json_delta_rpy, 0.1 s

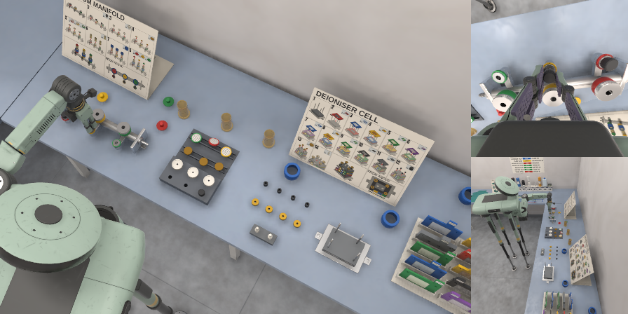R 624 249 97, 0 0 -100, 40 92 0, 21. Base. Camera -63 -516 1771, 38 12 -92, 25 -97 -2

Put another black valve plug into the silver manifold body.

{"arm": {"position": {"x": 0.0, "y": 0.1, "z": -2.8}, "grip": 0.11}}
